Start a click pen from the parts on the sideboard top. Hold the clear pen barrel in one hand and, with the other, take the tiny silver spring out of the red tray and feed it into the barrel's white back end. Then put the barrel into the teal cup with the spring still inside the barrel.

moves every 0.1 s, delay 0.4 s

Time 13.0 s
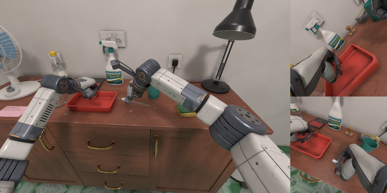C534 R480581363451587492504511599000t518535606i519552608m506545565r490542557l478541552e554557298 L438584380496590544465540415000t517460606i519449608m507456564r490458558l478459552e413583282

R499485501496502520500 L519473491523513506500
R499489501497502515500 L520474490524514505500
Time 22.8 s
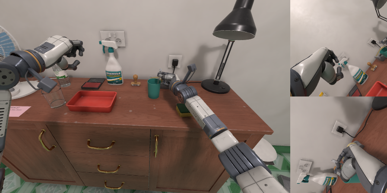C534 R519570403421491561557529577000t517535606i519551608m506545565r490542557l478541552e560581291 L443536362517557580461579452006t517468606i518437608m507457574r490460566l478461560e408582278

R500501500
hold
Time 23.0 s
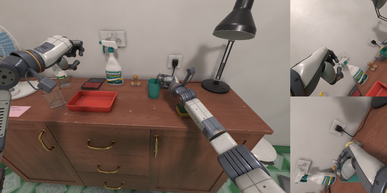C534 R518572403421491561557529577000t517535606i519551608m506545565r490542557l478541552e560582291 L443536362517557580461579452006t517468606i518437608m507457574r490460566l478461560e408582278

hold
Rt500502499i501495496
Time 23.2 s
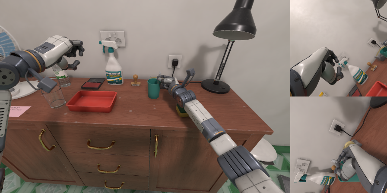C534 R518573403421491561557529577000t517535606i519551608m506545565r490542557l478541552e560582290 L443536362517557580461579452006t517468606i518437608m507457574r490460566l478461560e408582278

Rt500501500i500498499
R500500500t500499500i500501500
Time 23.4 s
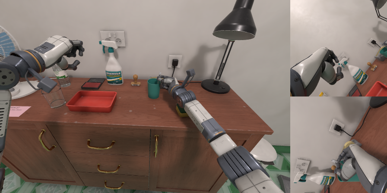C534 R518573403421491561557529577000t517534607i519551608m506545565r490542557l478541552e560582290 L443536362517557580461579452006t517468606i518437608m507457574r490460566l478461560e408582278

Rt500497500i499503500
Rt500495500i499505500
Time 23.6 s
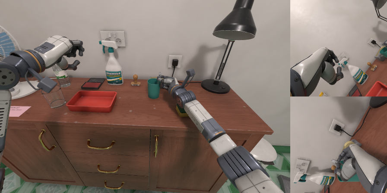C534 R518573403421491561557529577000t517535606i519551608m506545565r490542557l478541552e560582290 L443536362517557580461579452006t517468606i518437608m507457574r490460566l478461560e408582278

Rt499486500i498518499m500499503r500500502l500500502
Rt499491500i498515500m500499504l501497503
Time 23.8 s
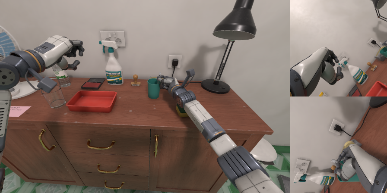C534 R518573403421491561557529577000t517534606i519551608m506545565r490542557l478541552e560582290 L443536362517557580461579452006t517468606i518437608m507457574r490460566l478461560e408582278

Rt500497499i499510499r500498506l501498505
Rt501502500m500500506l500500503
